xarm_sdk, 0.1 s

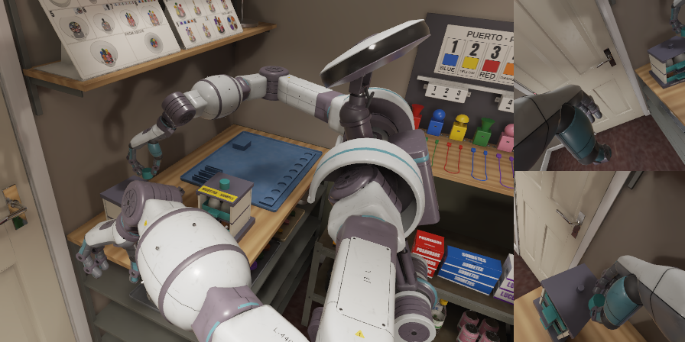R 762 -63 253, 0 0 -100, 98 18 0, 26, tips 23 35 153, 34 80 155, 9 83 152. L 545 415 304, 1 0 -100, -100 0 -1, 60, tips 21 -18 153, 30 -98 155, 6 -98 155. Base. Camera 110 916 931, 22 -83 -51, -96 -29 5
right.set_servo_cartesian([762.1, -62.6, 253.1, -180.0, -0.2, 100.2])
right.set_gripper_position(186)
right.move_thumb(22.6, 35.3, 152.7)
right.move_index(33.9, 80.5, 155.3)
right.move_middle(8.6, 83.1, 151.8)
left.set_servo_cartesian([545.5, 415.4, 304.4, -179.5, 0.1, -90.0])
left.set_gripper_position(431)
left.move_thumb(21.5, -17.6, 153.4)
left.move_index(29.7, -98.2, 154.8)
left.move_middle(6.0, -98.3, 154.5)
base.move(0.0, 0.0, 0.0)

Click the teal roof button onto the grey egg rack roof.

right.set_servo_cartesian([781.2, -22.4, 255.6, -180.5, -0.4, 104.2])
right.set_gripper_position(75)
right.move_thumb(27.0, 56.5, 146.0)
right.move_index(30.9, 61.7, 149.3)
right.move_middle(8.6, 80.1, 150.9)
left.set_servo_cartesian([545.5, 415.4, 304.3, -179.4, 0.0, -90.0])
left.set_gripper_position(430)
left.move_thumb(21.5, -18.2, 153.3)
left.move_index(29.7, -98.4, 155.0)
left.move_middle(5.9, -99.0, 154.4)
base.move(0.0, 0.1, 0.0)
